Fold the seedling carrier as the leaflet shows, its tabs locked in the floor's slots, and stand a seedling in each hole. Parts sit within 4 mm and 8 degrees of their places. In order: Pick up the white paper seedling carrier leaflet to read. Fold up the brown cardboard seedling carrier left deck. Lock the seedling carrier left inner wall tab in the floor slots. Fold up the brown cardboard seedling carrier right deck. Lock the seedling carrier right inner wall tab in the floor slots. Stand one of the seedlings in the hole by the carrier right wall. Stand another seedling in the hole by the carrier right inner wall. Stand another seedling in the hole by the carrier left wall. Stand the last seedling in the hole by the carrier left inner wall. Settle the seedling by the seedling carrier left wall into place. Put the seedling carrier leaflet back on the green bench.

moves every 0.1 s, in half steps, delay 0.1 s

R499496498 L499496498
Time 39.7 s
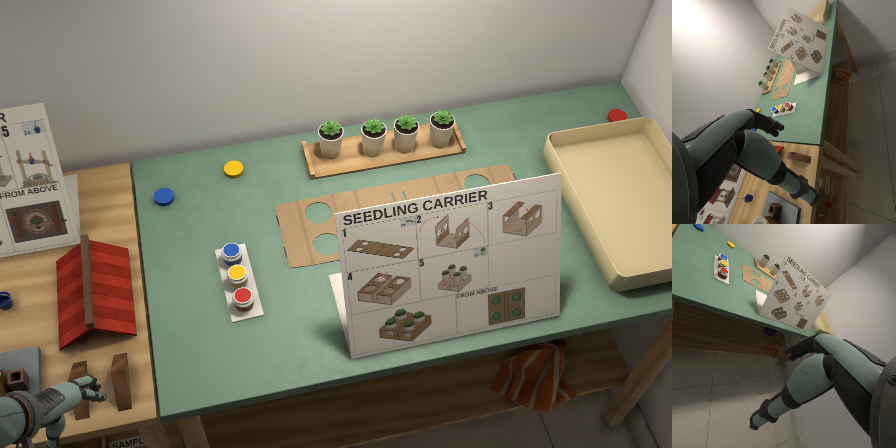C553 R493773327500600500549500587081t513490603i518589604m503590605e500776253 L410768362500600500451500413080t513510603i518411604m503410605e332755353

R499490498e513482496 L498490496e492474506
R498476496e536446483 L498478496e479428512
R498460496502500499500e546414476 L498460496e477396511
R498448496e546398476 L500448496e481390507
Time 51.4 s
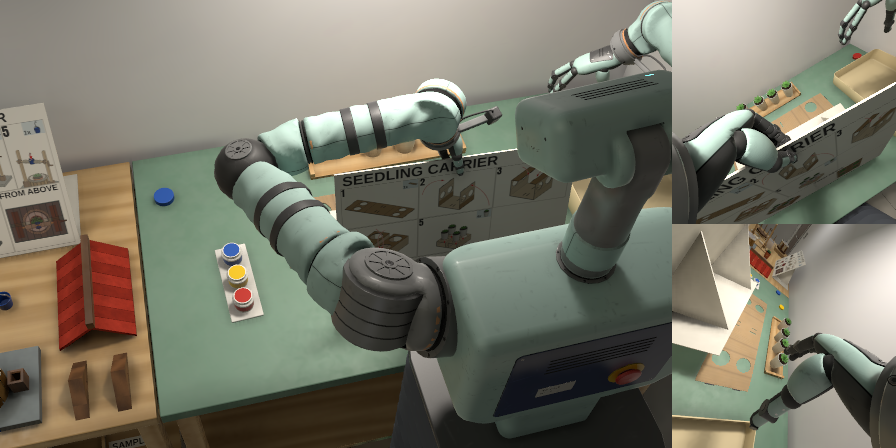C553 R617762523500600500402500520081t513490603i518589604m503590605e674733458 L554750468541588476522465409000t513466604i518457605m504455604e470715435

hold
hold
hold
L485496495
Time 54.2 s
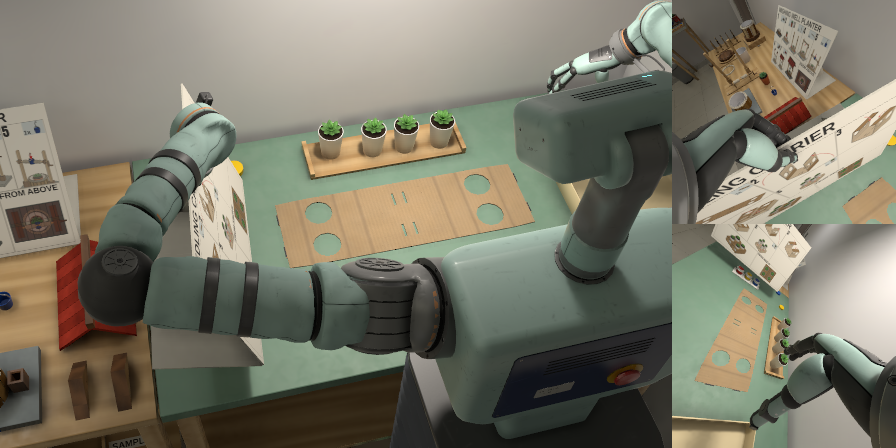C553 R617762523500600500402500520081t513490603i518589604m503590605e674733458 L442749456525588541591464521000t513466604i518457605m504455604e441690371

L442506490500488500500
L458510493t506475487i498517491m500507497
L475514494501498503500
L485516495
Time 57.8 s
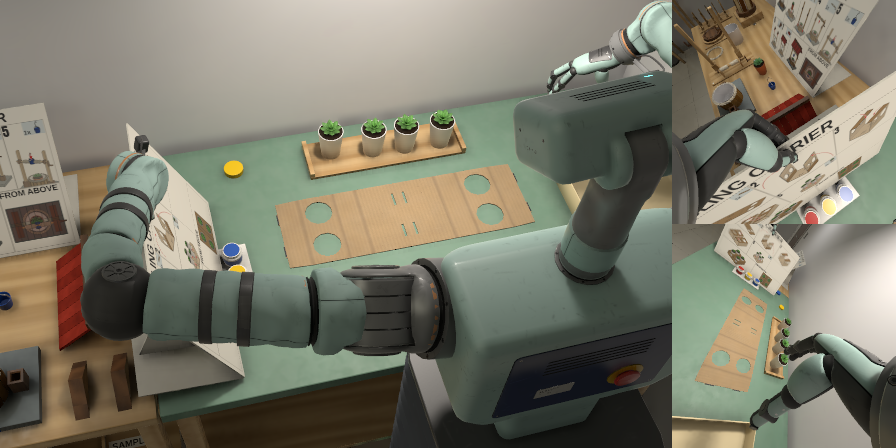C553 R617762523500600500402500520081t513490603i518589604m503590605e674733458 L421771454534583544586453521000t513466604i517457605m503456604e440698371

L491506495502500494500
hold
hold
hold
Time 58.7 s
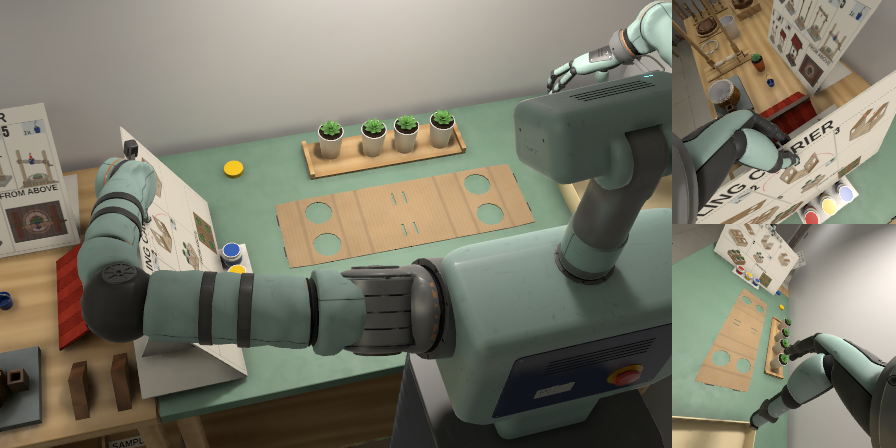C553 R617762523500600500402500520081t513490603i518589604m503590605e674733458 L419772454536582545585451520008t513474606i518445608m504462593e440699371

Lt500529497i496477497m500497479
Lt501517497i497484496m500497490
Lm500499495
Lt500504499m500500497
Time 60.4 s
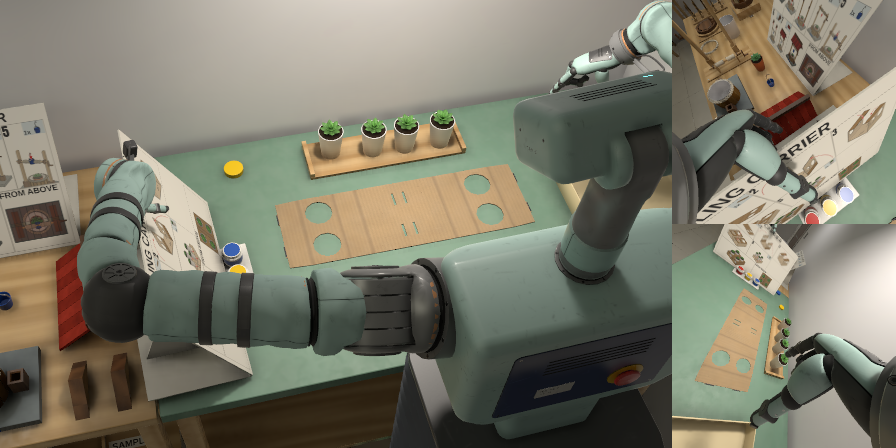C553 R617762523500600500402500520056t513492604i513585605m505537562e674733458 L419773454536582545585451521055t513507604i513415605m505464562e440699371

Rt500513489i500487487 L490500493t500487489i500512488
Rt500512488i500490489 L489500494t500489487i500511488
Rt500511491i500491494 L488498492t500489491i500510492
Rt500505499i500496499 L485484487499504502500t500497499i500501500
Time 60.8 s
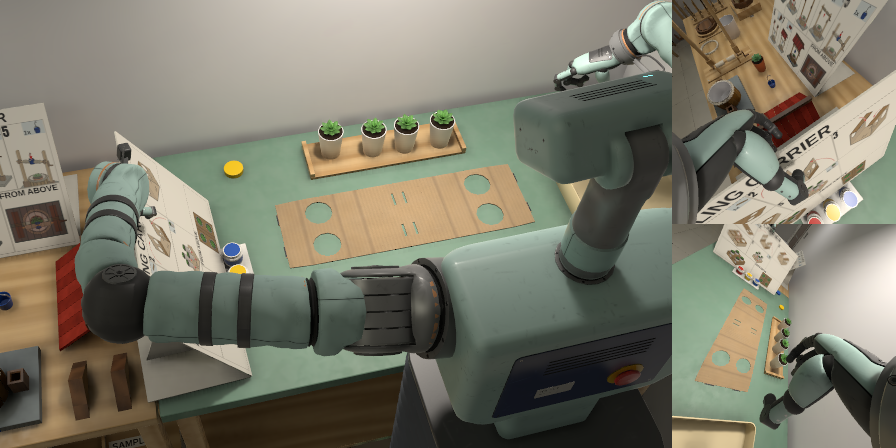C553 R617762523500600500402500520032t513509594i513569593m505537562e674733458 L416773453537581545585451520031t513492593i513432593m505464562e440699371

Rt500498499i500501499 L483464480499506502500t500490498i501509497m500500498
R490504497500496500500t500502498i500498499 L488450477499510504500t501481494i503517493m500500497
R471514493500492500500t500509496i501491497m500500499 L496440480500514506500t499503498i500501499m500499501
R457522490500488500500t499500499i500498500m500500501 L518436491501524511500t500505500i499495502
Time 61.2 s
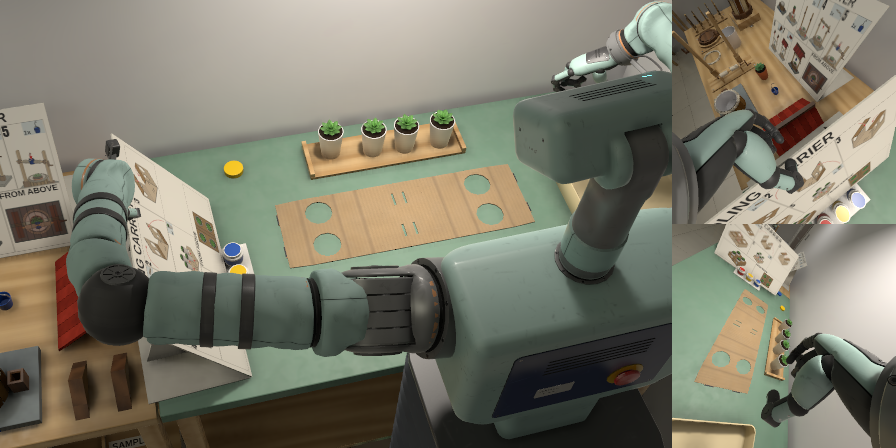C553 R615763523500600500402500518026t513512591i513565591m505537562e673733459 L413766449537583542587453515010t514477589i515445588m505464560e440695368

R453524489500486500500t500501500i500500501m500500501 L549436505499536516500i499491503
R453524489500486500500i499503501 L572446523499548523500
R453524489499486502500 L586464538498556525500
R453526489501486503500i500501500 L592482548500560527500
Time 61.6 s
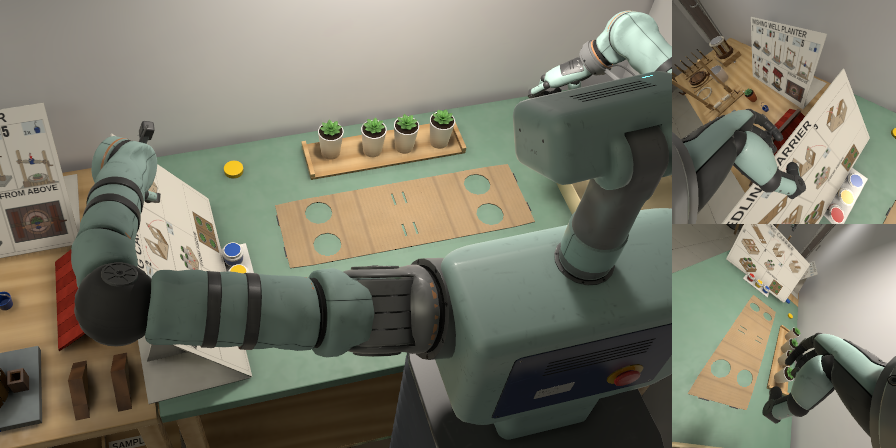C553 R604769521500600500400500508023t513515591i513563592m505537563e667737461 L424754452536588531593466488023t513485591i514436591m505463563e442687364

R453526489502486501500 L592494553500564527500
R453524489500486500500t500499500 L590504554500562525500
R453522489500486500500 L588518554499552523500
R453522489500486500500 L585530555500544519500
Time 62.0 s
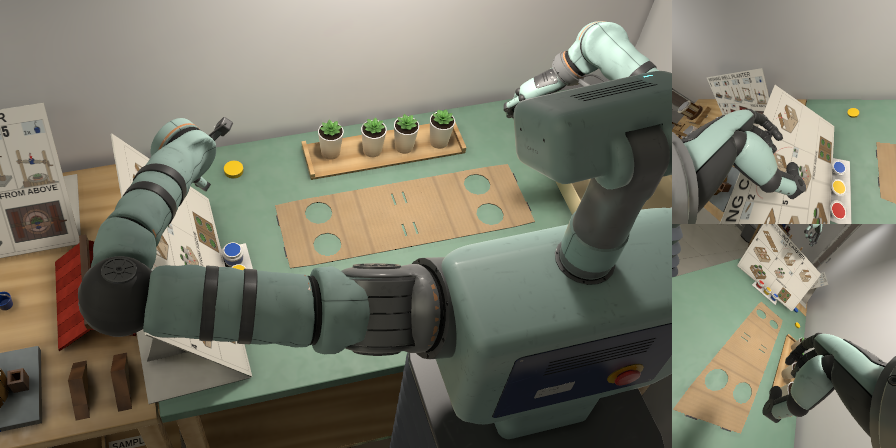C553 R593775519500600500400500497023t513515591i513564592m505537563e659740464 L444755463527595515583485446023t513485591i514436591m505463563e440693369

R453524489500486500500 L581540554501536515500
R453524489502486501500 L580546553500530513500
R453524489502486501500 L579548555500528513500
R455524490499488502500 L577548554500530513500
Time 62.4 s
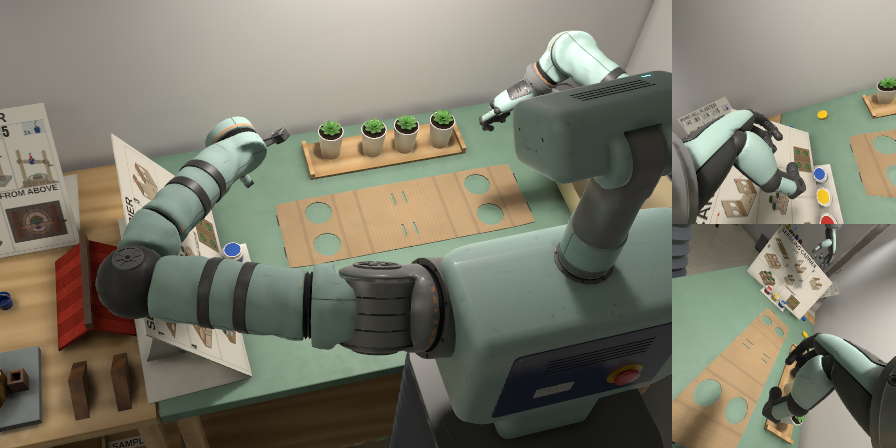C553 R581782517500600500401500485024t513514591i513564592m505537563e648744466 L463766477518598508565494424023t513485591i514436591m505463563e441711387

R455524490499488502500 L578548552500530513500
R454524487502490501500 L578546552502530513500
R454526487502494501500 L580546553502530513500
R456526488500496500500 L576550550500528513500
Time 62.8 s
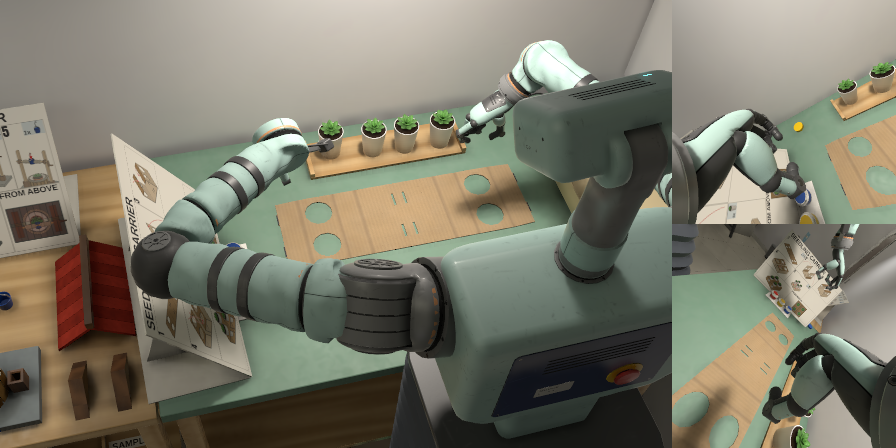C553 R572787515499600500403499478024t513514591i513564592m505537563e641745467 L478776487510599505548499412023t513485591i514436591m505463563e445721398

R458526486 L574556545500528513500
R458528486 L569564535501526511500
R456528486 L560574522501524511500e541544534
R466520487 L541562509501518509500e531532522
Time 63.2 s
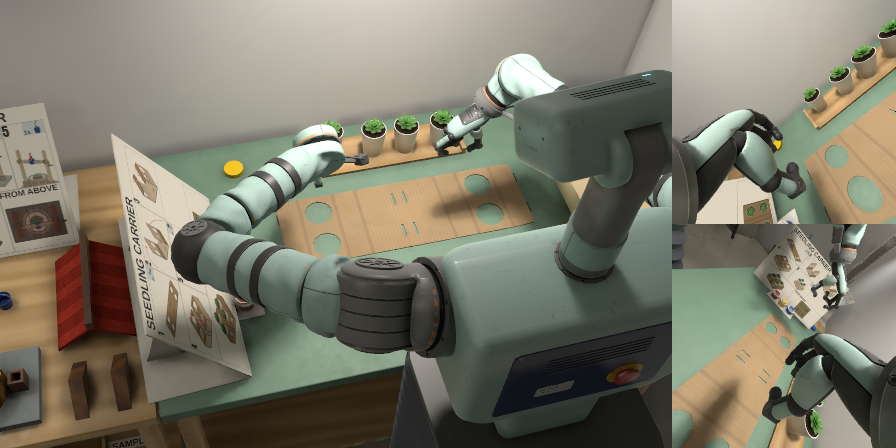C553 R560795513500600499403499476024t513514591i513564592m505537563e630747466 L495792497500600503527503404023t513485591i514436591m505463563e457735413

R483506493 L518528502
hold
hold
hold
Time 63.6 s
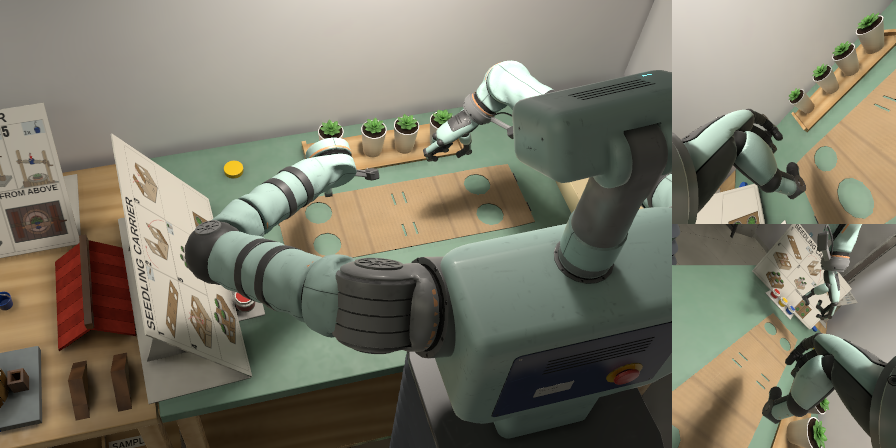C553 R558796512500600500403499477024t513514591i513564592m505537563e628748466 L497796497499600504524504403023t513485591i514436591m505463563e459737414

L501496498500502500500
hold
R503494497
hold
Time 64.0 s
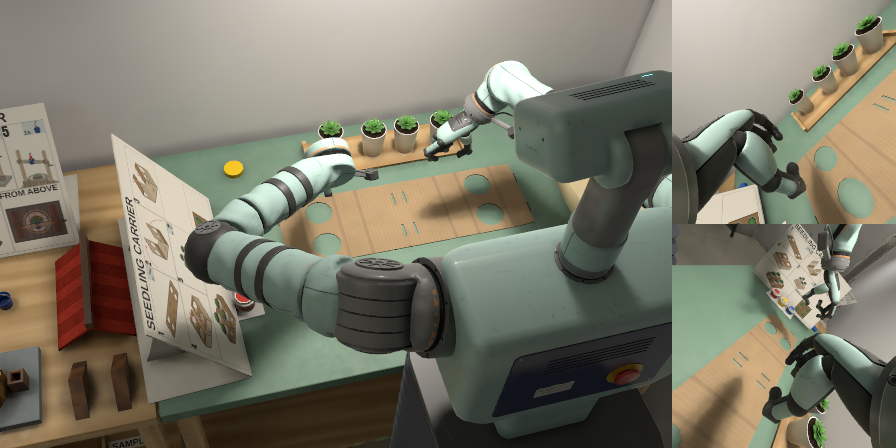C553 R558796512499600500403499477024t513514591i513564592m505537563e628748466 L497796497499600503523504403023t513485591i514436591m505463563e459737414

R503496497
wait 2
R503496499
hold
Re499510502 L501496498e497506501
Re503518503 Le495512503
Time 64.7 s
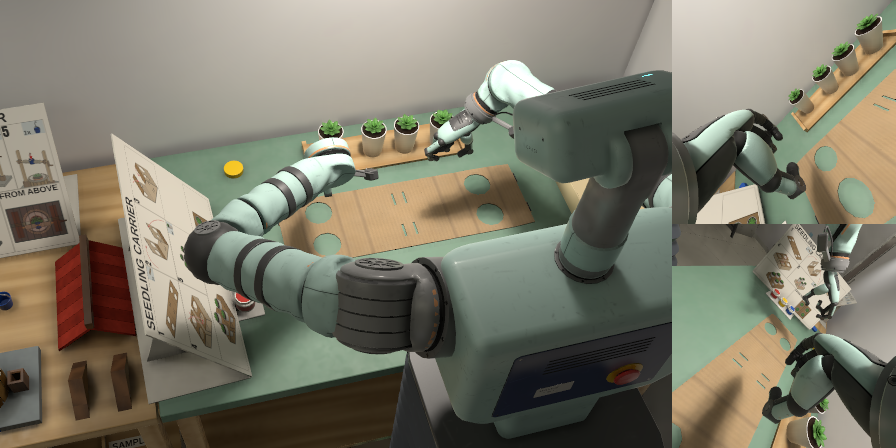C553 R559796512499600500403499477024t513514591i513564592m505537563e629748466 L497796497499600503523504403023t513485591i514436591m505463563e459737414

R501496498e506522508 Le492516504
Re507520511 L503492499e492514506
R501494498e509522511 Le492516506
Re509526511 Le490518505
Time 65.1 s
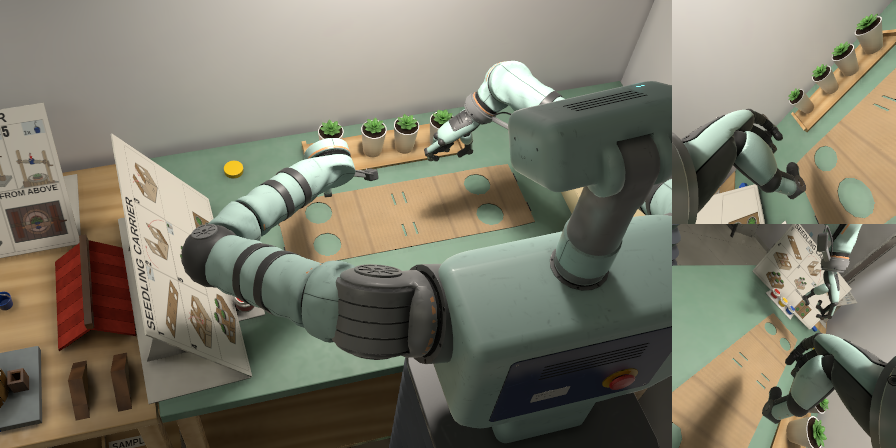C553 R558796512499600500403499477024t513514591i513564592m505537563e631754468 L497796497499600504523504403023t513485591i514436591m505463563e457741415

Re510528514 Le489520507
Re510528516 Le489522507
Re510528516 Le489522509
Re507528517 Le489520509
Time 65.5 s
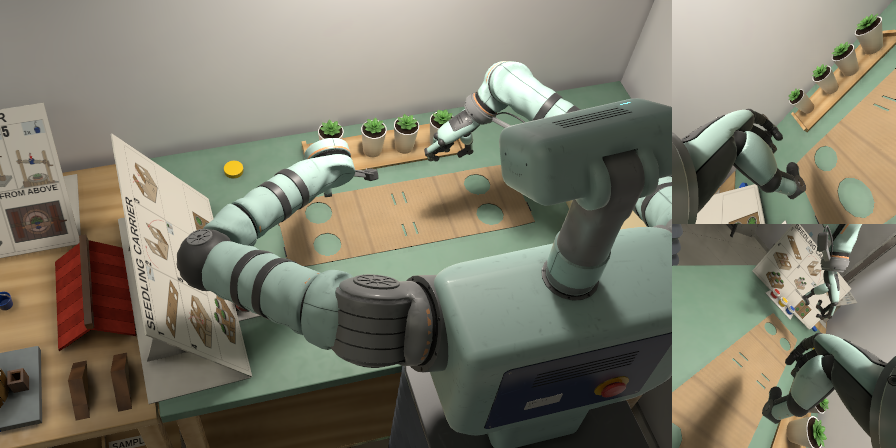C553 R559796512500600500403500477024t513514591i513564592m505537563e633759470 L497796497499600504523504403023t513485591i514436591m505463563e455744415

Re507528517 Le491520510
Re507526517 Le491520510
Re507524517 Le491520510
Re505522516 Le493518510
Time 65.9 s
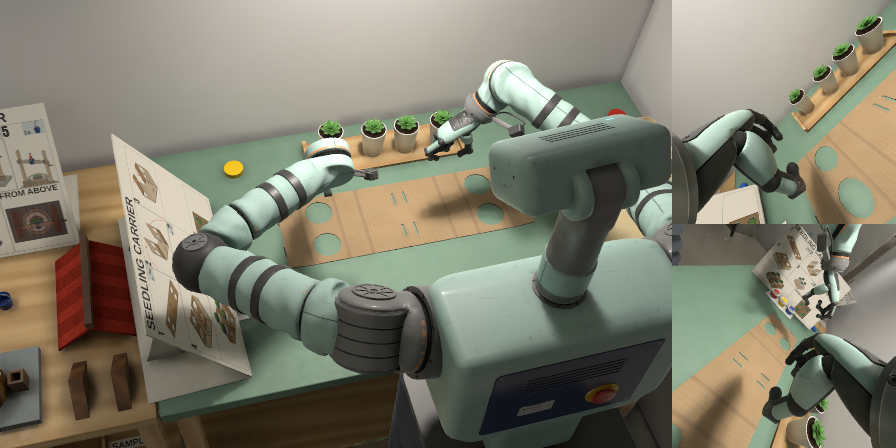C553 R559796512499600500403499477024t513514591i513564592m505537563e635765473 L497796497499600504523504403023t513485591i514436591m505463563e452749417

Re504520514 L501498498e493516508
Re502518513 Le495516509
R501498496e501514511 Le498512508
R501500496e500510506 Le498510506
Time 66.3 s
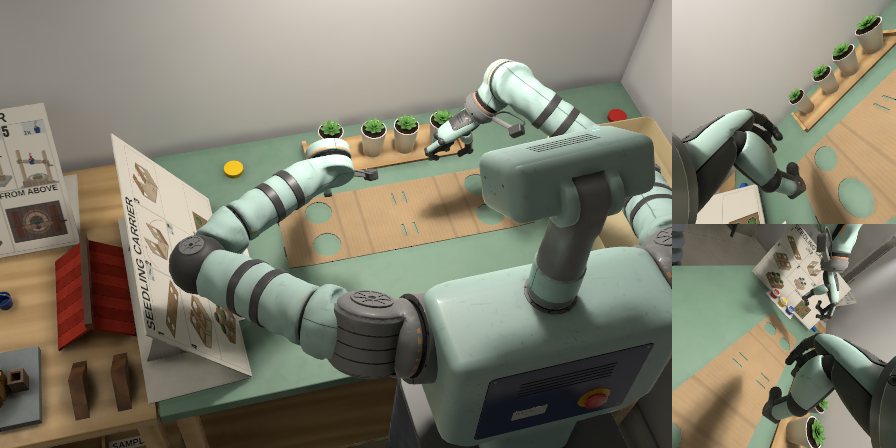C553 R559796512499600500403499477024t513514591i513564592m505537563e636770477 L497796497499600504523504403023t513485591i514436591m505463563e450752419

R503500499e498506506 L503498499
hold
hold
L501498498
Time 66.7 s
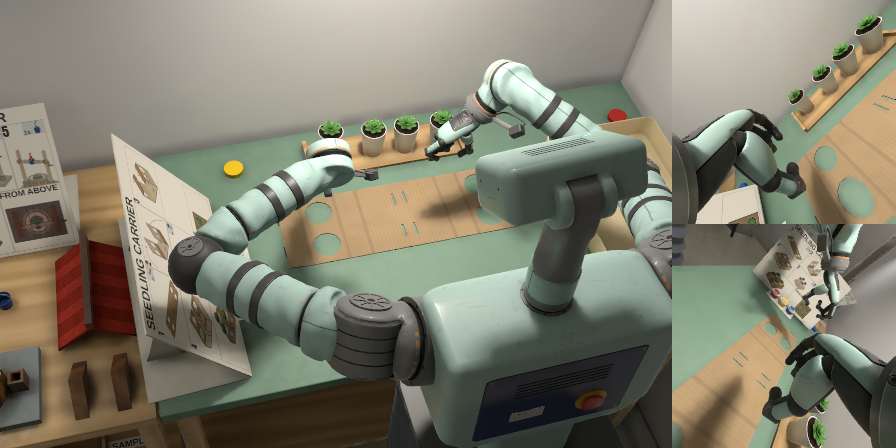C553 R559796512499600500403499477024t513514591i513564592m505537563e637771478 L497796497499600504523504403023t513485591i514436591m505463563e450754419

hold
hold
R501498498 Le504512501
Le511542497
L503498499e521572494
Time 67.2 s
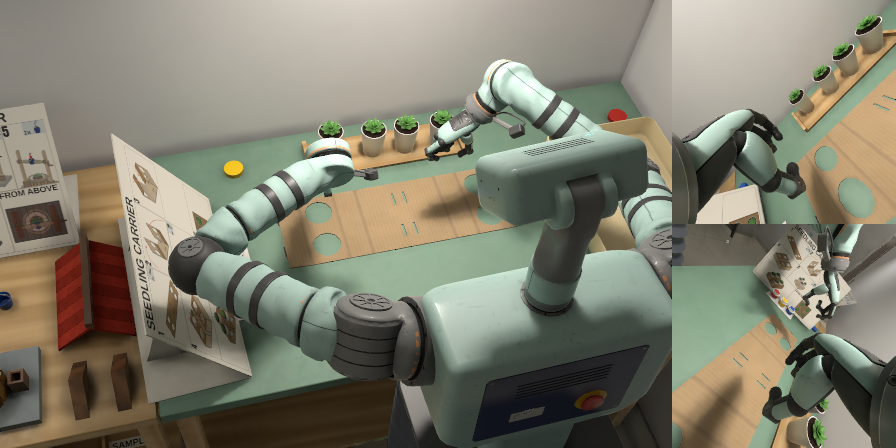C553 R559796512499600500403499477024t513514591i513564592m505537563e637771478 L497796497499600504523504403023t513485591i514436591m505463563e451757419

Le529584495
Le537586495
Le545586496
Le549578497
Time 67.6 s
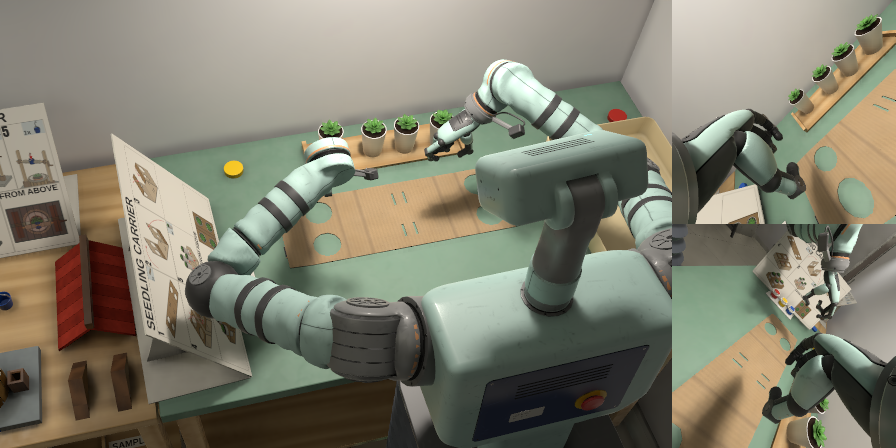C553 R559796512499600500403499477024t513514591i513564592m505537563e637771478 L497796497499600503523503403023t513485591i514436591m505463563e456771418

hold
hold
L501496498
hold
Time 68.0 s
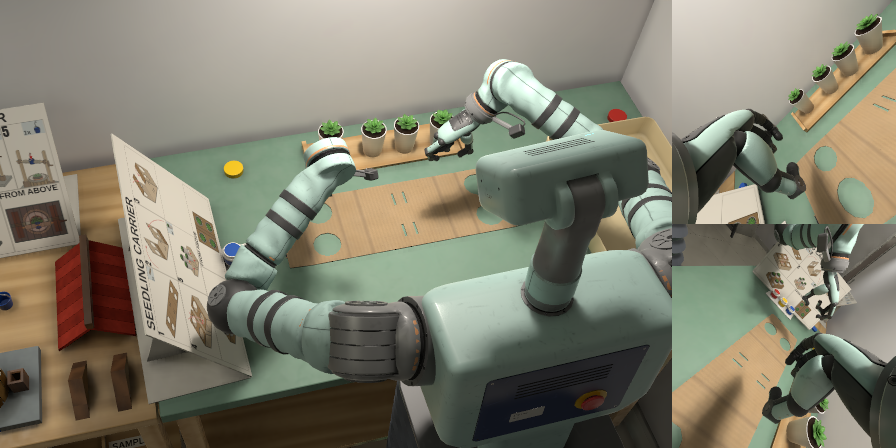C553 R559796512499600500403499477024t513514591i513564592m505537563e637771478 L497796497499600503523504403023t513485591i514436591m505463563e462781417

hold
R501542498 L501540498
R501586498 L501584498500498500500
R501598498 L501600498
R500596500502502501500 L500596500
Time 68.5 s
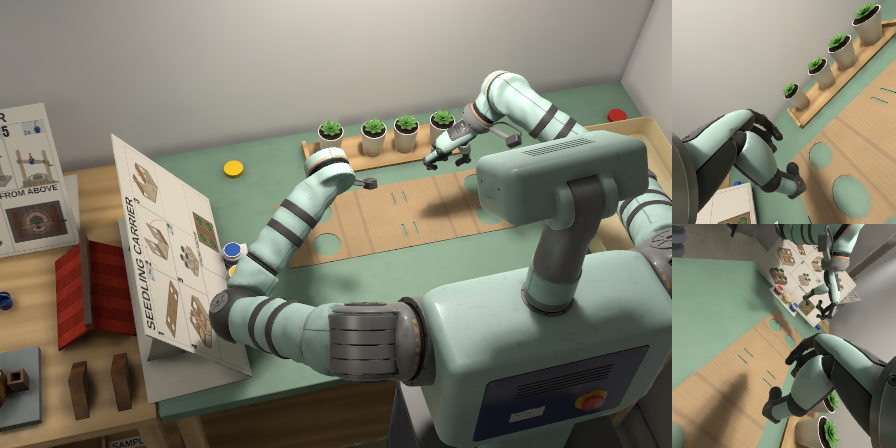C553 R559806512500600499403499477024t513514591i513564592m505537563e636776476 L497805497499600503523503403023t513485591i514436591m505463563e463785414

R500592500 L501590498
R501584498 L501584498
R501566498 L501568498
R501548498 L501548498
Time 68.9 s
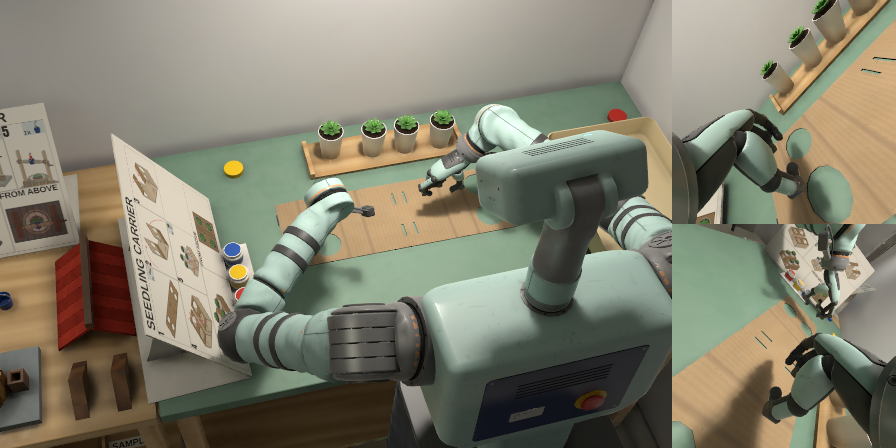C553 R558827512499600500403499477024t513514591i513564592m505537563e633785470 L497826497499600503524503403023t513485591i514436591m505463563e466792408

R501524498 L501524496
hold
hold
hold
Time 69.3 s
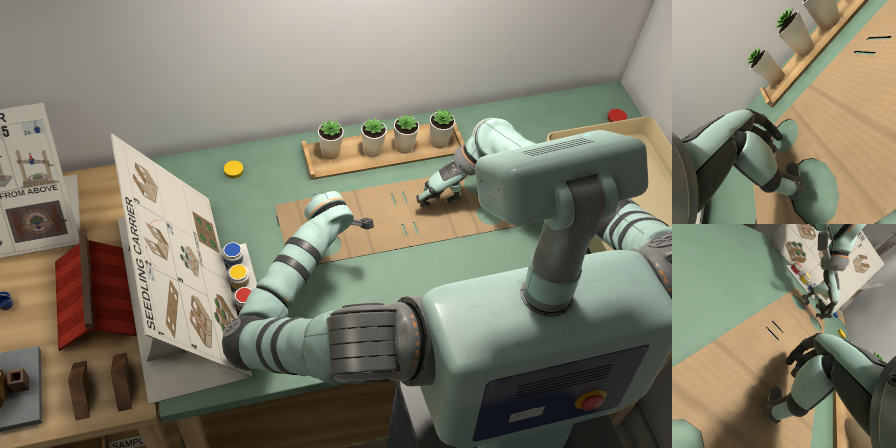C553 R558834512499600500403499477024t513514591i513564592m505537563e632787468 L497833497499600503524503403023t513485591i514436591m505463563e468794407

hold
hold
L500498500
hold
L500496500
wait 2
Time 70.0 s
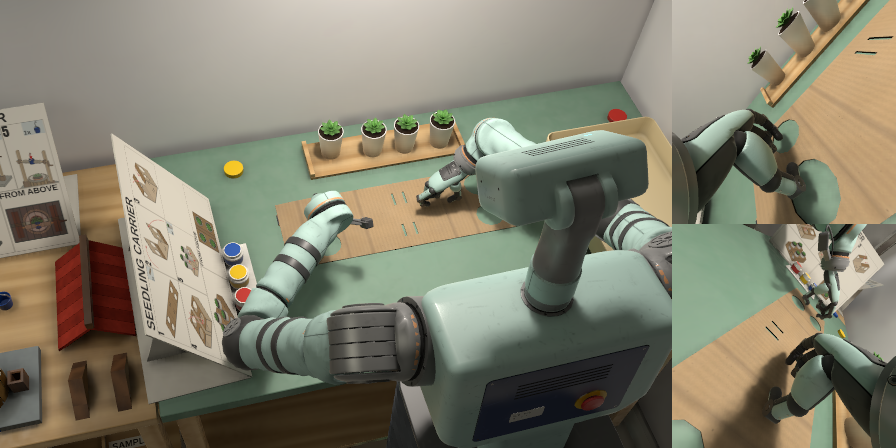C553 R558833512499600500403499477024t513514591i513564592m505537563e632787468 L497833498499600503524503403023t513485591i514436591m505463563e468793407

hold
R501500498
R501504498 L501498498
R503508499
R503508499
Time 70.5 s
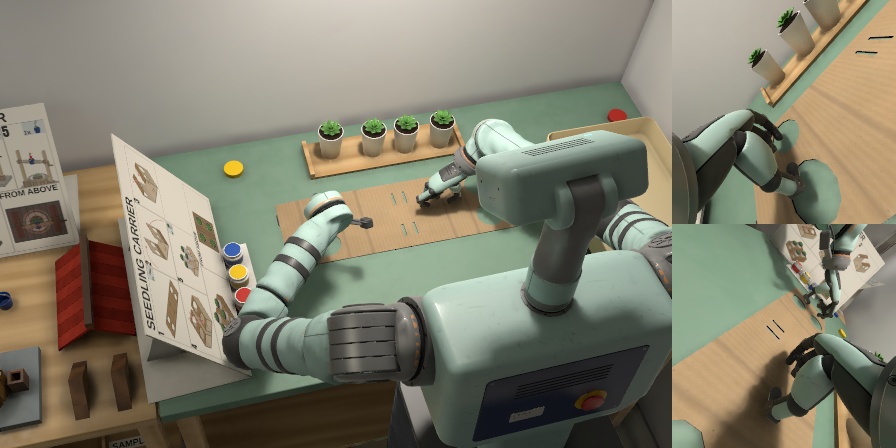C553 R558835512499600500403499477024t513514591i513564592m505537563e631787468 L497833498499600503524503403023t513485591i514436591m505463563e467793407

R501506498
R501506498
R503508499
R503508499
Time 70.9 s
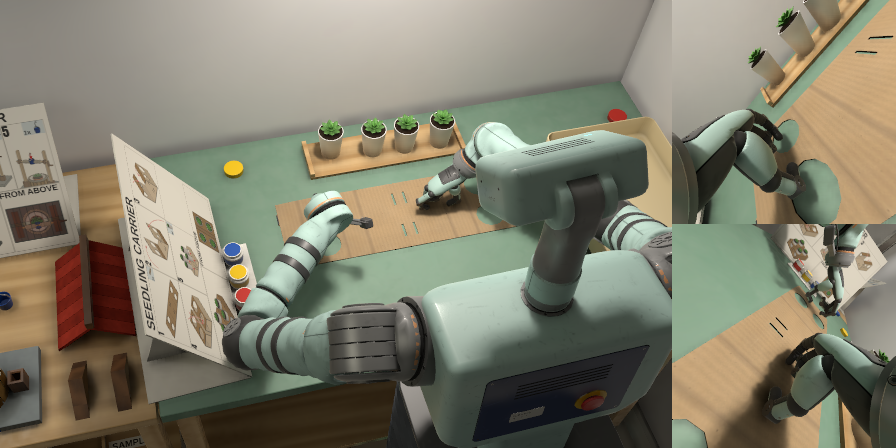C553 R558837512499600500403499477024t513514591i513564591m505537563e631788468 L497833498499600503524503403023t513485591i514436591m505463563e467793407

R503510499501500498500
R501498498500500500500
R503496499
hold
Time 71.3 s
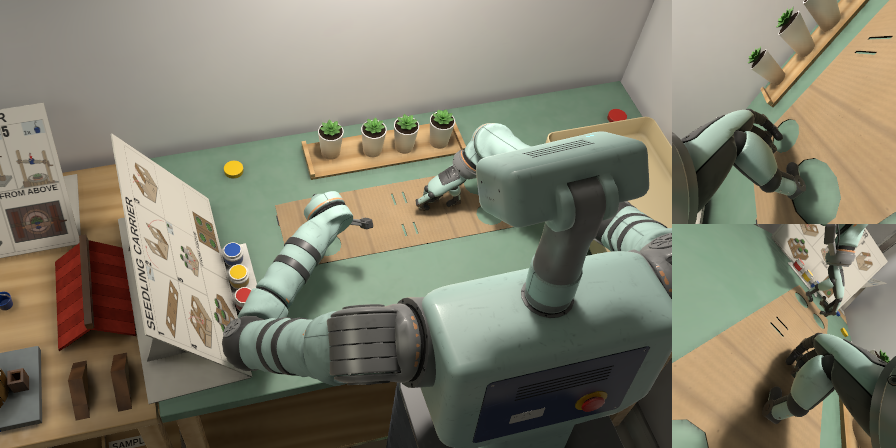C553 R558837512499600500403499477024t513514590i513564591m505537563e630788468 L497833497499600503524503403023t513485591i514436591m505463563e468793407

hold
hold
hold
R501500498501500498500 L503510499
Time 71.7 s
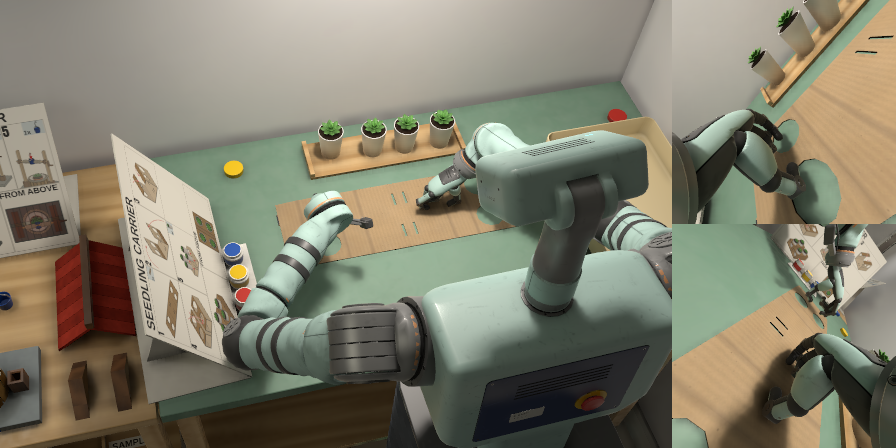C553 R558837512499600500403499477024t513514590i513564591m505537563e631788468 L497833498499600503524504403023t513485591i514436591m505463563e468793407

R501502498 L503522499
R503504497501498498500 L503520499
R503506497 L501512498
L501504498
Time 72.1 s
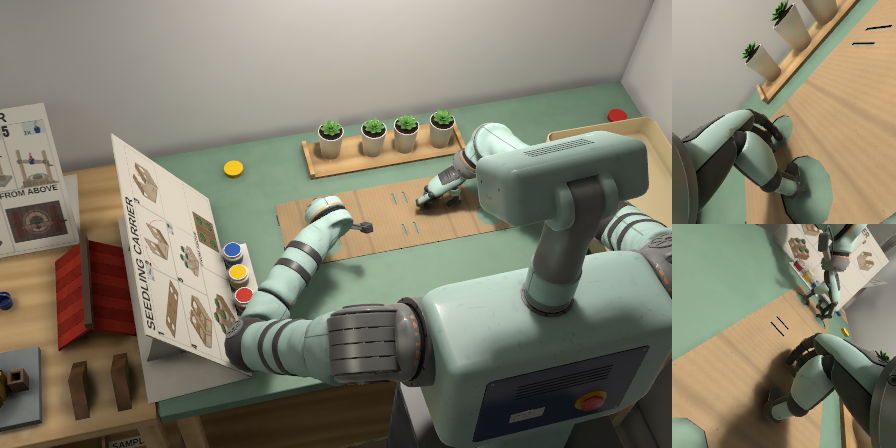C553 R558837512500600500403500477024t513514590i513564591m505537563e630788468 L497837498499600503524504403023t513485591i514436591m505463563e469794407

Ri500501502 L503500499
R503506499
hold
Ri499501502
Lt501498500i500503500
Rt501501501 Lt501496500i500505500
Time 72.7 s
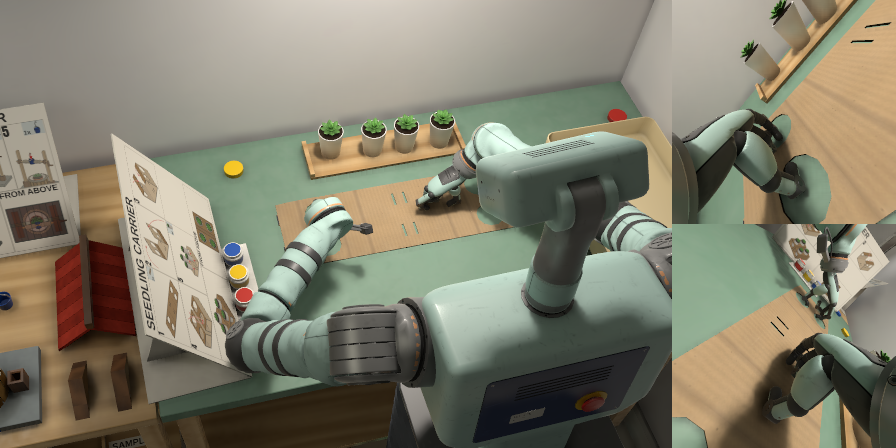C553 R558837512500600500403500477024t513514590i513564591m505537563e630788468 L497838497499600503524503403023t513485590i514436591m505463563e469795407

Li500505500
Ri500501503 Li500505500
Li500505500
Lt500497500i500505500
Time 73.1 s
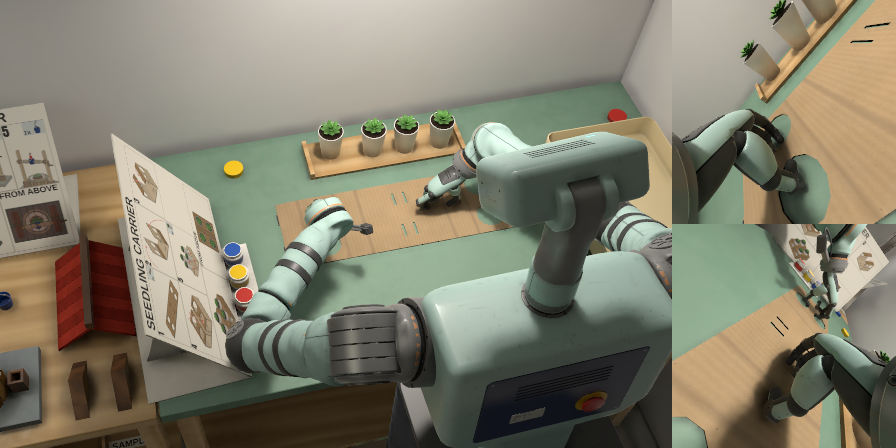C553 R558837512500600500403500477023t513515591i514564591m505537563e630788468 L497838497499600503524503403016t514481590i514442592m505463563e469795407

Ri499501502 Li500501500
R503508497 Lt501496501i500499500
hold
Ri499502502 L501500498t500499500i500503499
